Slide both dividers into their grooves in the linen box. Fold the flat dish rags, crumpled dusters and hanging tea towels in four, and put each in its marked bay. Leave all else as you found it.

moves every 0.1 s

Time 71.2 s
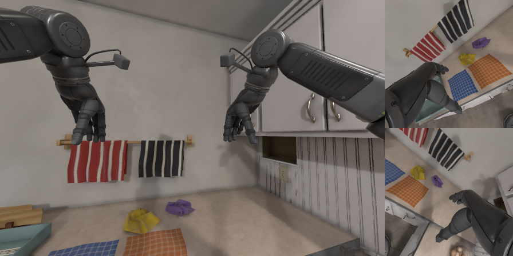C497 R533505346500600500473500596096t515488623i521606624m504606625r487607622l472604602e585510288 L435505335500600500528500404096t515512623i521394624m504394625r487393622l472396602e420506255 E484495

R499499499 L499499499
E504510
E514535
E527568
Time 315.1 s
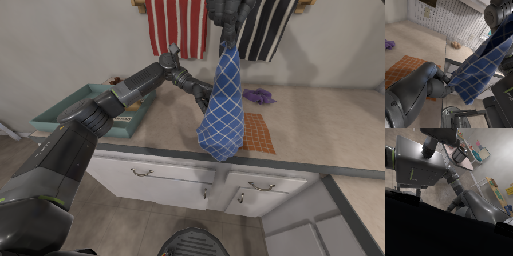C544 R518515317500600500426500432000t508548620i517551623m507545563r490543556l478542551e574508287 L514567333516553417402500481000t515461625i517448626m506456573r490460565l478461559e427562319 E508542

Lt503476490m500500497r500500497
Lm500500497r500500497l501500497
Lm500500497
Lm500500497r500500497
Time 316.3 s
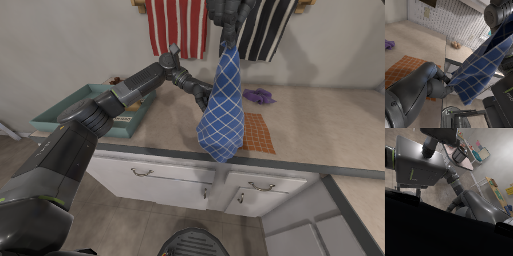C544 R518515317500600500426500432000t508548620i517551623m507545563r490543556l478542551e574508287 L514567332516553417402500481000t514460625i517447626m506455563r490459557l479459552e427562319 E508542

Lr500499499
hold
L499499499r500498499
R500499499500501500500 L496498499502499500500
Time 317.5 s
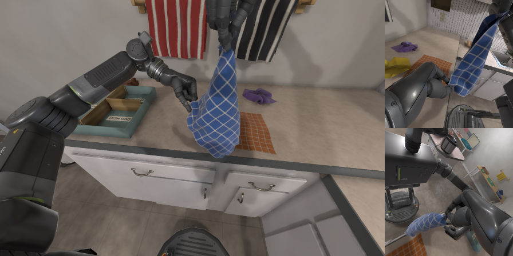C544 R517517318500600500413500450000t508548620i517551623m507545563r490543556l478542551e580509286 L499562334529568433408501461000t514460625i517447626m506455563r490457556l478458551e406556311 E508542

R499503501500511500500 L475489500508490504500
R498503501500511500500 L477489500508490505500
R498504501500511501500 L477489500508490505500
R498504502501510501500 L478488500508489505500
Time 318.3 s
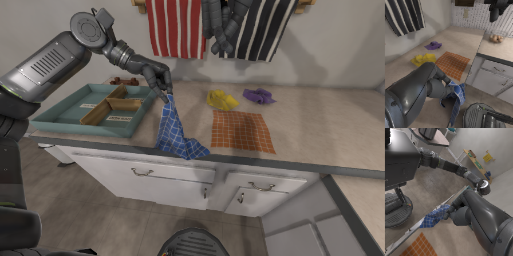C544 R515521320500600500403500476000t510556617i520535617m506546564r490542558l478541553e586511285 L481555336536583457423500437000t514460625i517447626m506455563r490457556l478458551e390549299 E508542

R501500500500502500500t505485508i497515509
Rt506491504l500500502 L501499499
Rt507497502i499503501m500500497r500500497l501500497
Rt506493504i499508503m500500498r500500497l500500498
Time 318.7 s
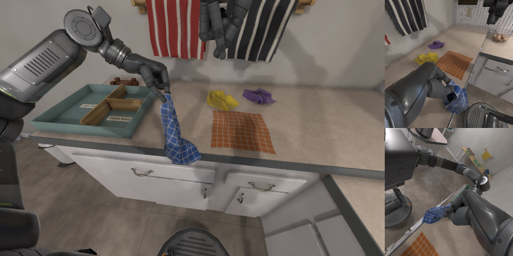C544 R515521321500600499402500478000t508550620i518542623m506543573r490540565l479539559e586511285 L480555336536584458424500435000t514460625i517447626m506455563r490457556l478458551e389549298 E508542

Rt506493504m500500499r500500499l500501499
Rt506493503i500509503m500500502r500500502
Rl500500501
Rl500500501
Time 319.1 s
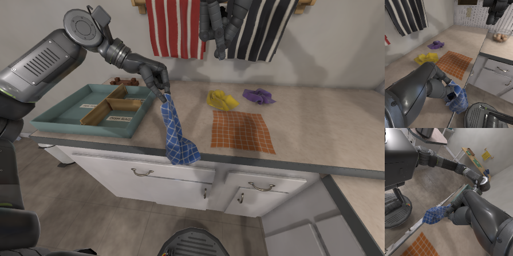C544 R514521321500600499403500478000t508548622i519544623m506544573r490540565l479539558e586511285 L480554336535584458424500435000t514460625i517447626m506455563r490457556l478458551e389549298 E508542

Rm500500501
Rt505495502i500508503r500500501 L501499499
hold
hold
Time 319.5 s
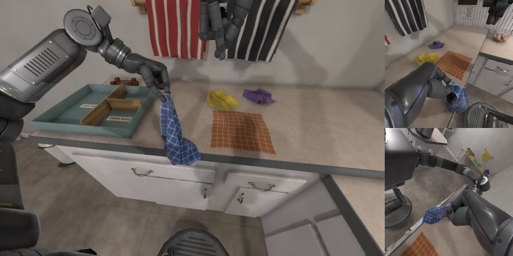C544 R515521321500600499403500478000t508548621i519544623m506544574r490540566l478539559e586511285 L480555336535584458424500435000t514460625i517447626m506455563r490457556l478458551e389549298 E508542

Rt504495502i500507502
Ri501507502
Rt504499500i502503501
Rm500500498r500501498l501500498
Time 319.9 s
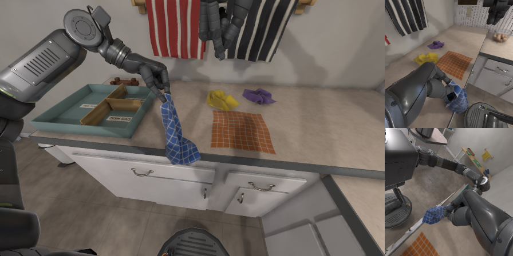C544 R515521321500600499403500478000t509548621i520545623m506544574r490540566l478539559e586511285 L480555336535584458424500435000t514460625i517447626m506455563r490457556l478458551e389549298 E508542

Rm501500497r500500497
Rr500500497l501500497
Rt502498501m500500497r500500497
Rm500500497l500501498
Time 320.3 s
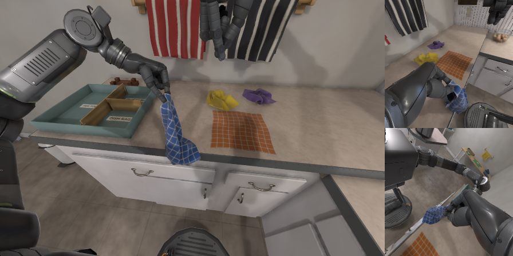C544 R515521321500600499403500478000t509549621i521545623m507544571r490540563l479539556e586511285 L480555336535584458424500435000t514460625i517447626m506455563r490457556l478458551e389549298 E508542

R503499499499502500500t502497501i501503501m500500498 L501497499501499501500
R506500499498504500500t502494502i501506503m500500502r500500501l500500501 L501494500501498501500
R511500499496507501500t502488502i501511504m500500505r500500502l500500503 L502490500502497502500
R515501499495510501500t502488502i500513503m500500505r500499503 L502486501503496503500
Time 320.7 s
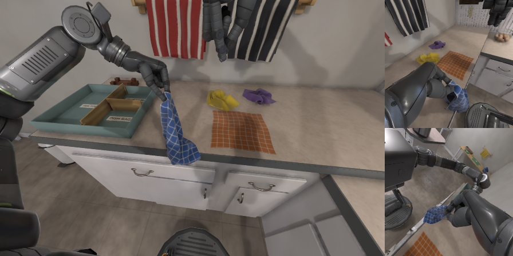C544 R516521321500600497402499482000t510544622i522550625m506544571r490540563l479540556e588512285 L480553337535584460425500434000t514460625i517447626m506455563r490457556l478458551e390548298 E508542

R519501500493513501500t501489501i499509502r500500502l500500502 L502483501504495504500
R520502500493515501500t501494501i498506500r500500502 L502481502504495504500
R520503500492516502500i497506500l500499501 L502481502504495504500
R520504501492516502500t502497501i497510500 L502481503505494504500
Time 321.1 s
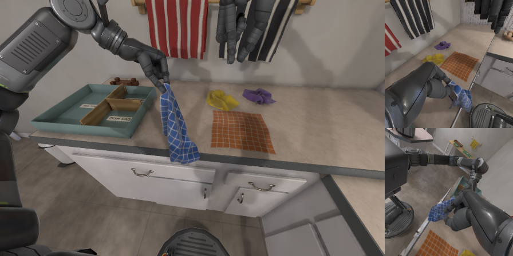C544 R523522321497599488400497501001t512533623i520555627m506544574r490540565l478540559e595514282 L480547338533588466430500429000t514460625i517447626m506455563r490457556l478458551e391543299 E508542

R520505501492515501500i498506499e519512495 L502482503505494505500
R519505501492515501500t502496500i499507498 L502482503504494505500
R518506502493515502500t501499500i498501499 L502482503504495504500
R517506503493515502500t501495500i498505499 L502483503504495504500
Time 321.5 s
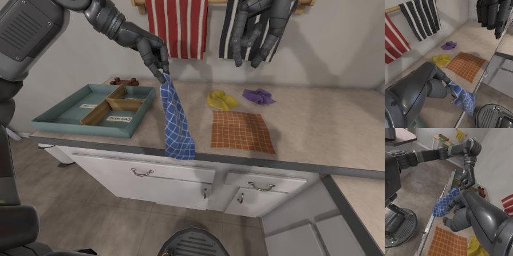C544 R530525322491597478403496522008t514530624i517563626m506544574r490540566l478539559e602518280 L481540340530592474436500423000t514460625i517447626m506455563r490457556l478458551e394538300 E508542

R516507503493515502500i499504500 L502483503504495504500
R515508502493515501500t501494501i499506500 L502484503504495505500
R515508503493515502500i499504500 L501485503504495504500
R514508503493514502500t501495501i499505500 L502486503503495504500
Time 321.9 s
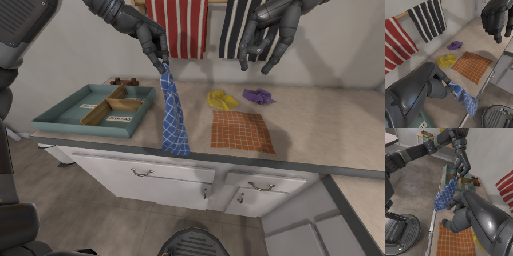C544 R535528323485595472408497540015t514526624i516568626m506544574r490540566l478539559e609521276 L481535342527594480440500420000t514460625i517447626m506455563r490457556l478458551e397533300 E508542

R512508504493514502500t501496500i500504500e513504488 L502486504503495504500
R511509504493515502500t501495500i500505500 L502486504503495505500e509485500
R510508504494515502500t500497500 L501487504503495504500e508485499
R509509504494514502500t500496500i500504500 L501487503503495504500
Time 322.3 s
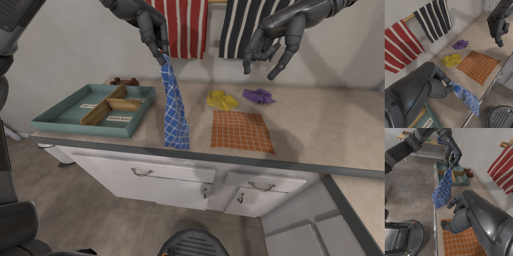C544 R539531325475591467419499559024t515520625i515573625m506544574r490540566l478539559e613522272 L481530344522597486446500416000t514460625i517447626m506455563r490457556l478458551e400527300 E508542

R508510504494514503500t500497500i500503500 L502488504502495504500
R509512505494514504500t500497500i500503500 L503488504502495504500
R509513506494514505500t500496500i500503500 L503488505502495504500
R509514506495514506500i500503500 L503488504503496504500
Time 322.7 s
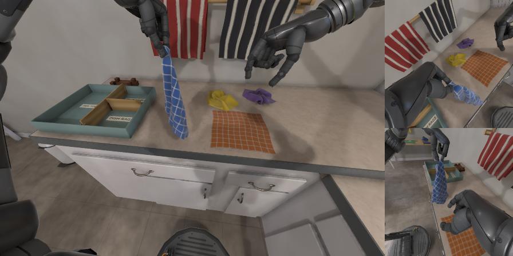C544 R542536327464586465432501573029t515517625i515577626m506544574r490540566l478539559e618525269 L482525347518598490452500412000t514460625i517447626m506455563r490457556l478458551e404523301 E508542

R508514505495514507500t500496500i500504500 L503489504503496504500
R509515505495514507500 L503489504503495504500
R508517506495514508500t500497500i500503500 L504490505502495504500
R508518508496514509500 L504490505502496504500
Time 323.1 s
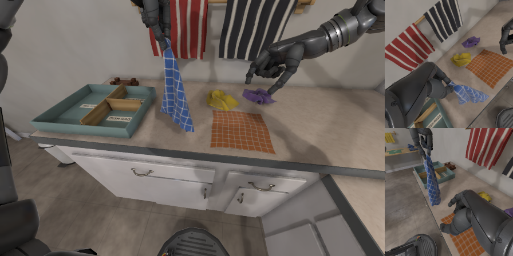C544 R545541330452581467444501583034t515513625i515581625m506544574r490540566l478539559e623531264 L483522349514599494457500410000t514460625i517447626m506455563r490457556l478458551e408519301 E508542

R507519508496514509500t500497500i500503500e513513485 L504490505502496504500
R507520508496514510500e512512485 L504490505502496504500
R506520507497514510500t500496500i500503500 L505491505502496504500
R506520508497514511500 L504491505502496504500
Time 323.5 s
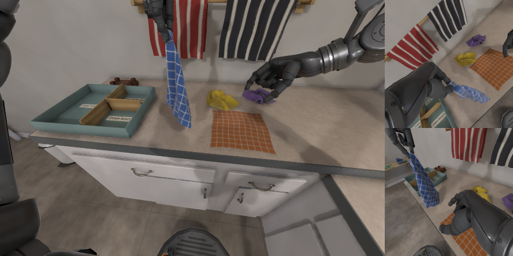C544 R547549334434571474463500593039t515510625i515584626m506544574r490540566l478539559e628536259 L485518352508600497462500407000t514460625i517447626m506455563r490457556l478458551e413514302 E508542

R506522508497515511500t500496500i500503500 L505492505502496504500
R505523509497515511500 L505492506502496504500
R504523508498514511500t500497500i500503500 L504493506502496503500
R503522508498513510500 L504494505501496503500
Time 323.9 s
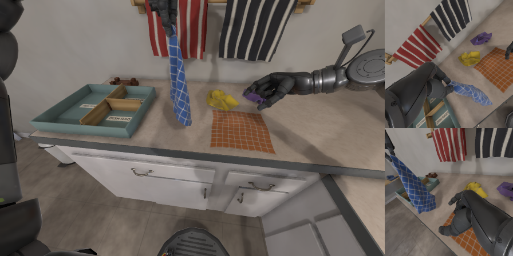C544 R549558338421559486482499598044t515506625i515587626m506544574r490540566l478539559e631542254 L487515355503600499467500406000t514460625i517447626m506455563r490457556l478458551e419511302 E508542

R502518507499511509500t500498500i500503500 L503494504501497503500
R501514505499509507500i500502500 L503495503501498502500
R501509503499506505500 L501497501501498501500
L499498500
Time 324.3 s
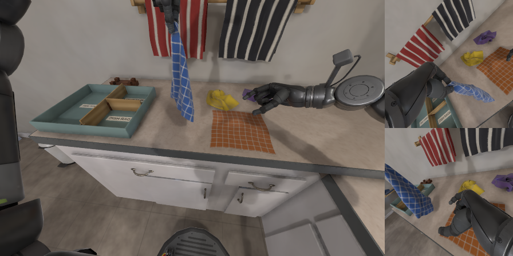C544 R550564341414550495494500600047t515504625i515589626m506544574r490540566l478539559e633546252 L488514356500600500470500404000t514460625i517447626m506455563r490457556l478458551e423509302 E508542

hold
hold
hold
hold
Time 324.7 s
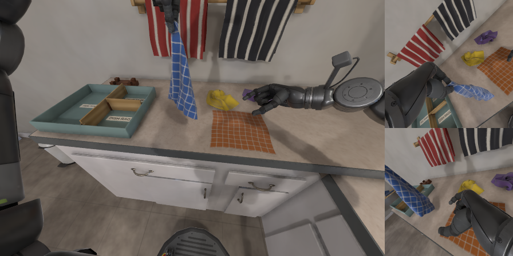C544 R550564341413550495495500600048t515504625i515589626m506544574r490540566l478539559e633546252 L488514356500600500471500404000t514460625i517447626m506455563r490457556l478458551e423509302 E508542

R499499499
R498499499 L498500498
R497499500 L497500498
hold
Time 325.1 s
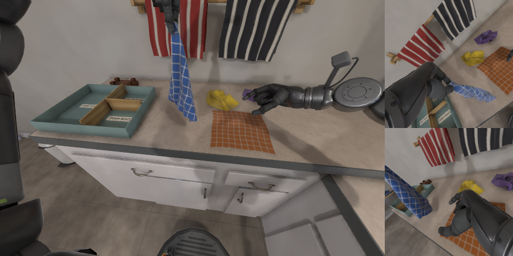C544 R549564341413550495495500600048t515504625i515589626m506544574r490540566l478539559e633546252 L488514356500600500471500404000t514460625i517447626m506455563r490457556l478458551e422509302 E508542

hold
hold
hold
hold
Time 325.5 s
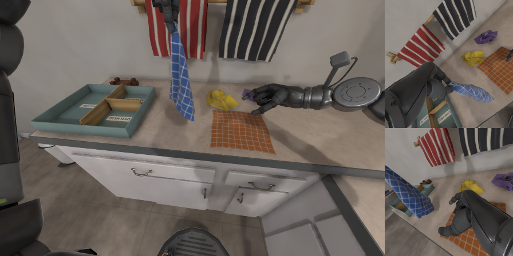C544 R549564341413550495495500600048t515504625i515589626m506544574r490540566l478539559e633546252 L488514356500600500471500404000t514460625i517447626m506455563r490457556l478458551e422509302 E508542

Rm500500501
Rt500496500i502504500m499500510
Rt500491500i505510500m498512532
Rt500486499i506513499m499540547
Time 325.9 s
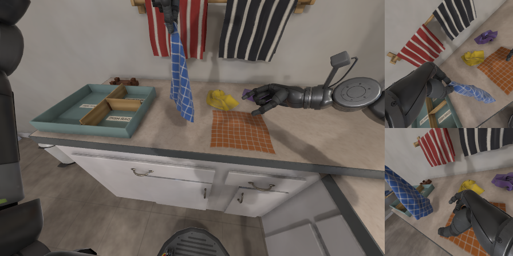C544 R549564341413550495495500600054t515500625i517594626m506544586r490540566l478539559e633546252 L488514356500600500471500404000t514460625i517447626m506455563r490457556l478458551e422509302 E508542

Rt500487498i506509500m500553540
Ri504507499m502546519
Rm502530503
hold
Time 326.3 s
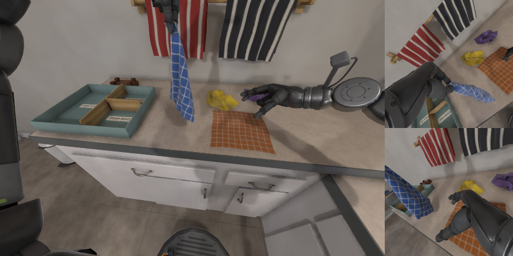C544 R549564341413550495495500600096t515488623i523605624m506599626r490540566l478539559e633546252 L488514356500600500471500404000t514460625i517447626m506455563r490457556l478458551e422509302 E508542

hold
hold
hold
hold
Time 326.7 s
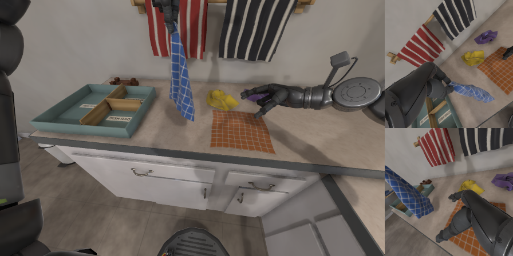C544 R549564341413550495495500600096t515488623i523606624m507606625r490540566l478539559e633546252 L488514356500600500471500404000t514460625i517447626m506455563r490457556l478458551e422509302 E508542

hold
hold
hold
hold
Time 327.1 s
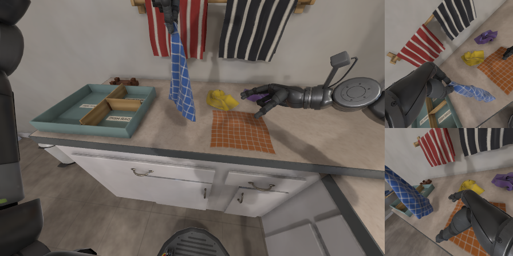C544 R549564341413550495495500600096t515488623i523606624m507606625r490540566l478539559e633546252 L488514356500600500471500404000t514460625i517447626m506455563r490457556l478458551e422509302 E508542

Rt500501500i500499500 L499499496500503500500
R500499500500499500500t500503501i500498501m500498500 L500498494500507500500
R500499501500498500500 L501499491500511500500
R500499501501497500500t500504501i500499500m500497500 L502499490500514500500e493502499
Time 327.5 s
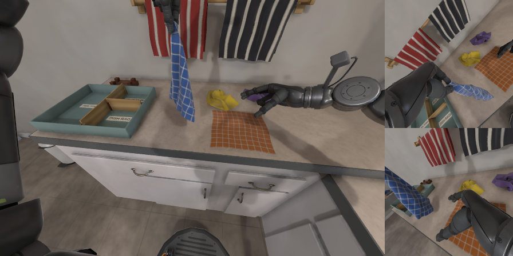C544 R550564342413550494493500600096t515490624i523603625m507604625r490540566l478539559e633546253 L488514354500600500462500408000t514460625i517447626m506455563r490457556l478458551e421510302 E508542

R501499501501496500500t500506501i501500500m500499500 L502499488500516500500
R502498501500496500500t500512502i500497501m500496501r500500499l501500499 L502498487500517500500
R502498501500496500500t500502500i500497500m500496500r500500501l501500501 L502499487500518499500
R501499502500496500500t500508501i500494501m500494500r500500499l501500500 L503499488500518499500
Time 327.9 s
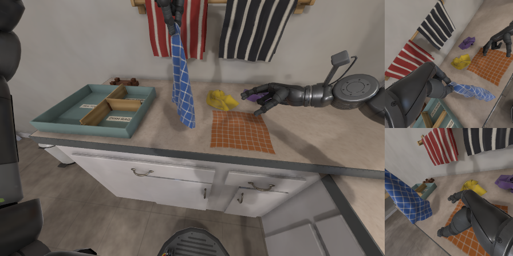C544 R551564343414550489488500599087t515498625i523599626m507600625r490540566l479539559e632548254 L490514350500600500441500419000t514459625i517447626m506455563r490457556l478458551e419512303 E508542

R501499502500496500500t500498499i500501499m500499499r500500501l500500501 L503499488500518500500
R500499501500496500500t500501499i500497499m500495500 L503498488500518500500
R501498500500496500500t500499499 L502499488499518500500
R501498501500496500500t500503500i500495500m500494501 L502499488499518500500
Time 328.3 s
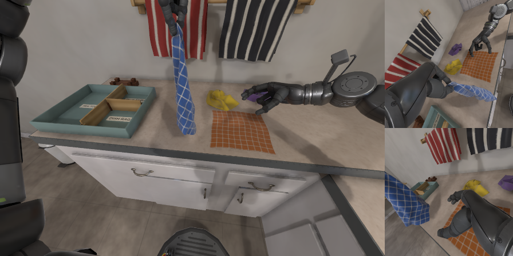C544 R551564343415550485482500598081t515499624i523595625m506595625r490540566l479539560e631549256 L491514346500600500424500435000t514459624i517447626m506455563r490457556l478458551e418515304 E508542

R500499501500496500500t500504500i500499500m500498500 L502499489500518500500
R500499501500496500500t500513501i500494501m500495500r500501498l500500498 L502499489500518499500
R499499500501496500500t500503500i500495500m500497500r500501500l501500500 L502499490500518499500
R499499500500496500500t500509500i500494500m500494499r500500499l500500499 L502499490500518500500
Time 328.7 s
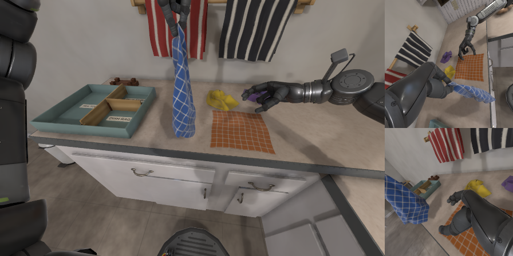C544 R552564344415550480477499597068t515507625i523590626m506590625r490541565l479539559e631550258 L492514342500600500410500456000t514459624i517447626m506455563r490457556l478458551e419517306 E508542

R499499500500496500500t500497500i500500499m500498500r500500501l500500501 L502499490500518500500e505502503
R500498500500496499500t500499500i500499500 L502499490500518500500
R499498500501496499500i500498500m500499501 L501499491499518500500
R498498499500495500500t500500499i500496500m500497500 L501499491499518500500
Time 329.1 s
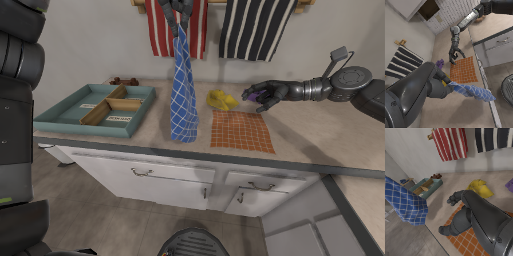C544 R552564344417550476472500596067t515506625i523589625m506589625r490540566l479539560e630550261 L493514339500600500403500476000t514459624i517447626m506455563r490457556l478458551e421518307 E508542

R499500499500496500500t500502500i500498500m500498500 L501499491500518500500
R499500499500496500500t501512499i500494500m500494499r500500498l500500498 L502499491500518500500
R499499500500496500500t500502500i500499500m500499500r500499500l501500500e497505506 L502499491500517500500
R499498500500496500500t500508500i500495500m500495500r500500499l500500499e496509509 L502499491500518500500
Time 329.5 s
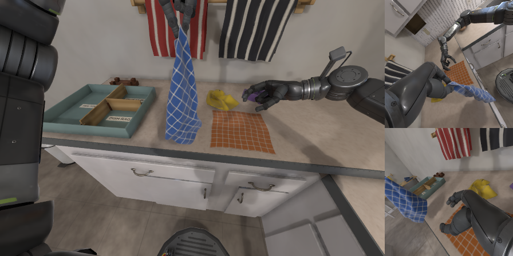C544 R552564344418550472467500594055t516514624i523583625m506584625r490540565l479539559e629551263 L494514336500600500400500500000t514459624i517447626m506455563r490457556l478458551e425519309 E508542

R499499500500496500500t499497500i501500500m500500501r500500501l500500501 L501499492500518500500
R499499499500496500500t500499500 L501499492500518500500
R498499499500496500500i501500500m500500499 L501499492500518500500
R498498499500495500500i500499500m500499499 L501499492500518500500
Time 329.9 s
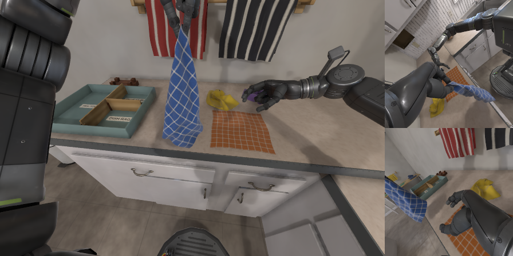C544 R552564344420550467461500592056t515512624i524583625m506583625r490540566l478539559e627554265 L495514333500600500404500526000t514459624i517447626m506455563r490457556l478458551e429520311 E508542

R498499500500495500500t500505500i499497500m500497499 L501500493499518500500
R499499500500496500500t500502500m500498500e496507508 L501499493499517500500e513498501
R499499499500496500500t500505500m500498500 L501499494500517500500
R499499499500497500500t500509499i500495500m500495500r500500497l501500497 L500498494500516500500
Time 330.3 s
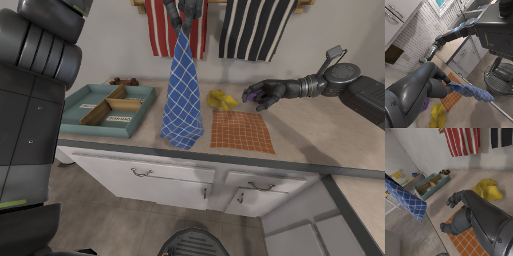C544 R552564344422550462456500590050t515515624i523580625m506580625r490540566l478539559e626555268 L496514331500600500412500548000t514459624i517447626m506455563r490457556l478458551e435520312 E508542

R498498499501497500500t500501500i500499500m500500501r499500500l501500500 L500499495500513500500e510497499
R498499499500498500500t500497500m500500501r500500501 L499499496500509500500e504494497
Rl500500502e498504503
R499499499
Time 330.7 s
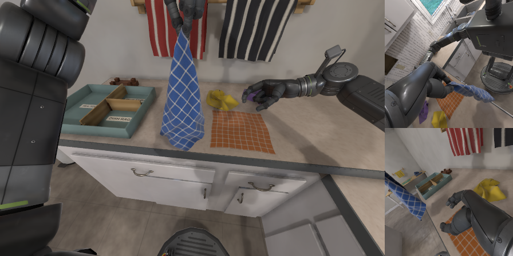C544 R552565344423550460454500589050t515515624i523579625m506579626r490540566l479539560e625556269 L496514330500600500418500557000t514459624i517446626m506455563r490457556l478458551e437518311 E508542

hold
hold
hold
hold
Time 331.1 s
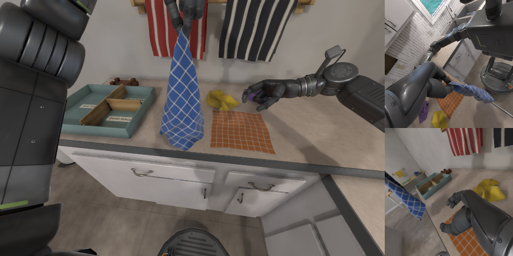C544 R552565344423550460454500589050t515514624i523579625m506579626r490540566l479539560e625557269 L496514330500600500418500557000t514459624i517446626m506455563r490457556l478458551e437518311 E508542

hold
hold
hold
hold
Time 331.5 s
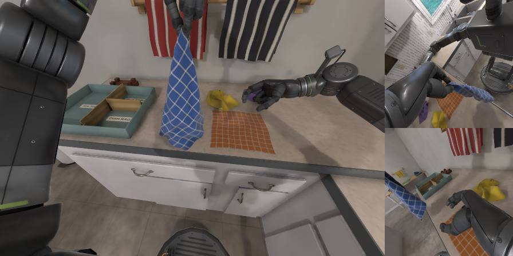C544 R552565344423550460454500589050t515514624i523579625m506579626r490540566l479539560e625557269 L496514330500600500418500557000t514459624i517446626m506455563r490457556l478458551e437518311 E508542

hold
hold
hold
hold
hold
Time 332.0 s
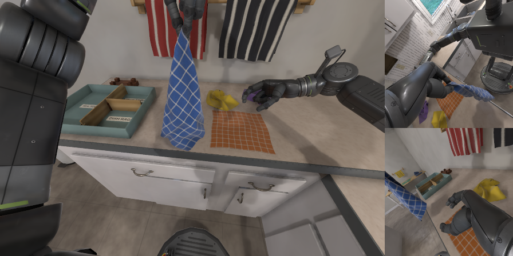C544 R552565344423550460454500589050t515514624i523579625m506579626r490540566l479539560e625557269 L497514330500600500418500557000t514459624i517446626m506455563r490457556l478458551e437518311 E508542

R499499499501500499500 L497499500500497500500
R501498499501501498500 L496499502500494500500
R502498498502502496500 L494499505500489500500
R503498498502504495500 L492498506500485499500
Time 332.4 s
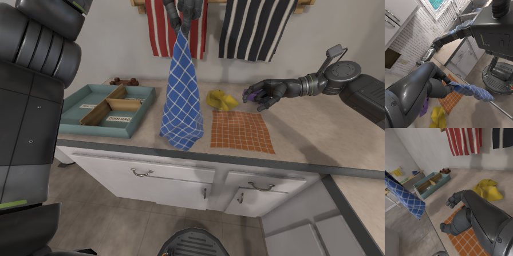C544 R553565344424553462455500589050t515514624i523579625m506579626r490540566l479539560e625556269 L495514332499600499413500549000t514459624i517447626m506455563r490457556l478458551e435518311 E508542

R504498497502504495500 L491498507501482499500
R504498497502504495500 L491498507501481500500
R504498498502504495500 L492498507500480500500
R504498498502504495500 L492498507500480500500
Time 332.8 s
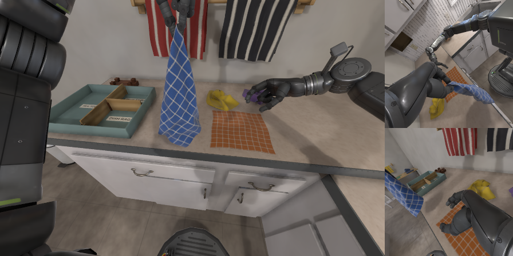C544 R555564343426559468460500592050t515514624i523579625m506579626r490540566l479539560e627554266 L493514335500600500403500525000t514459624i517447626m506455563r490457556l478458551e429519310 E508542

R503497498502504495500 L492498506500480500500e482497493
R503498498502504494500 L491498506501481499500
R502498498502504494500 L491498505501480499500
R503498498502504494500 L492499505500480500500
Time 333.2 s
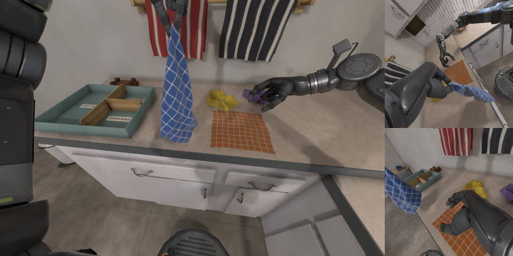C544 R556564343428564473465501594050t515514624i523579625m506579626r490540566l479539560e628552263 L490513337500600500400500502000t514459624i517447626m506455563r490457556l478458551e422518307 E508542

R502498497502503495500 L493499505500480500500
R503498498502503495500 L493499505500480500500
R502499498502503494500 L493498504501480500500
R501498498502503494500 L492498503500480500500
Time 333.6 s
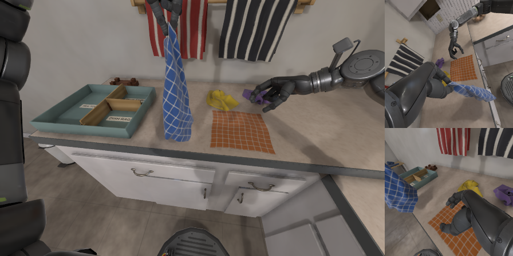C544 R558565343432570478470501595050t515514624i523579625m506579626r490540566l479539560e629550261 L488513340500600500404500472000t513459624i517447626m506455563r490457556l478458551e417517305 E508542

R501497498502503494500 L493498502500480499500e488494491
R501498498502503495500 L493499502500480500500e489494490
R501498498502503495500 L494499502501480500500e491493491
R500499498502503494500 L494499502501481500500e492495492
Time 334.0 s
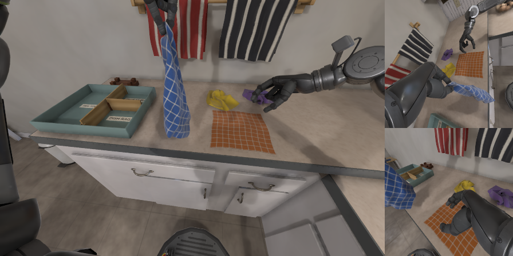C544 R559564343437575482473500596050t515514624i523579625m506579626r490540566l479539560e630548260 L486513341500600500415500448000t513459624i517447626m506455563r490457556l478458551e413515302 E508542

R500498499502502494500 L495498501501481500500
R500498499502502494500 L494499501500480500500
R499499499501502494500 L495499500500480500500
R499499498501502494500 L495500500500480500500
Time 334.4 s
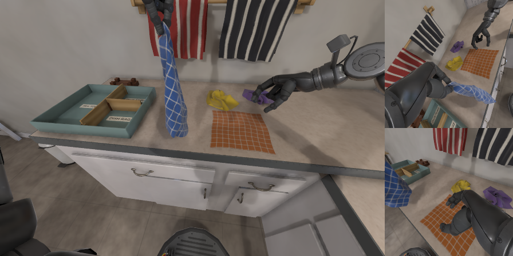C544 R559564343442581486476500597050t515514624i523579625m506579626r490540566l479539560e630546260 L484513342500600500432500427000t513459624i517447626m506455563r490457556l478458551e411513299 E508542

R498498498502502495500 L495499499500480500500
R498498498502502495500 L495499499500480500500
R498498499502502494500 L496498499500480500500
R498498500501501494500 L496499498500481500500e502489492
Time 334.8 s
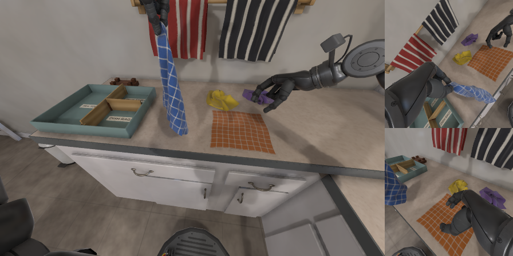C544 R559564343448585489479500598050t515514624i523579625m506579626r490540566l479539560e629544260 L482513342500600500454500411000t513459624i517447626m506455563r490457556l478458551e411510297 E508542

R498499500501501494500 L496500498500481500500
R498499500501502494500 L496500497501480500500
R498499500502502494500 L496500497501480500500
R497499500502501495500 L496499496500480500500
